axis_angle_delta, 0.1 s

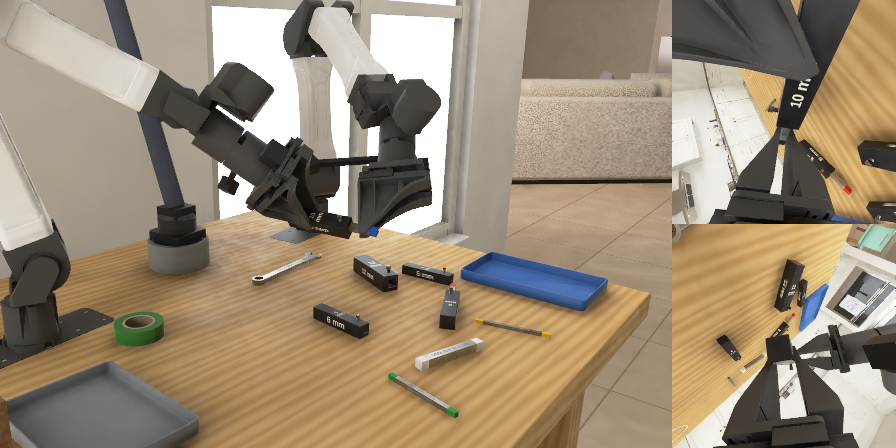R 256 18 123, 63 51 -58, -9 80 60, 23. L 339 37 117, 39 -70 -59, -13 59 -79, 9. Camera 780 -692 380, -53 80 -29, 83 56 2

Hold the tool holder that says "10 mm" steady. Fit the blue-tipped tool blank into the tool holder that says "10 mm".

right position: 0.0 -0.1 0.0; rotation: -0.91 -0.34 0.25 0.1; gripper: 1.3
left position: 0.0 0.0 0.0; rotation: 0.04 -0.61 0.79 0.2; gripper: 0.0
